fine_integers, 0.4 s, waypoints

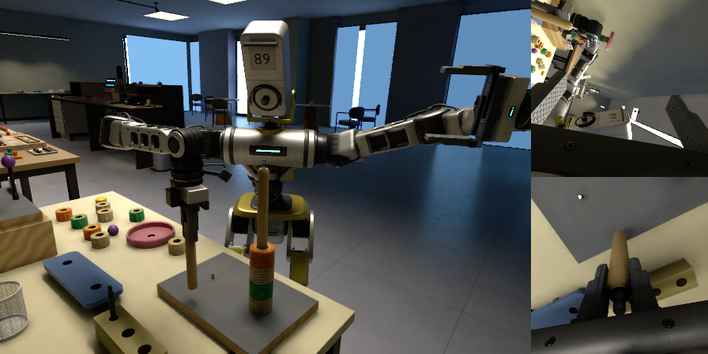R 457 -141 200, 1 0 -100, 75 66 1, 22. L 480 343 499, -1 -100 2, 14 2 99, 110. Base. Camera 1105 89 533, -96 -9 -28, -10 99 2
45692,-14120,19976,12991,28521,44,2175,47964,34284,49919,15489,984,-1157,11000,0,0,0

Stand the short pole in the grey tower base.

39088,-10246,19212,10411,29592,37,0,47964,34299,49911,15490,989,-1151,11000,-2,3,3
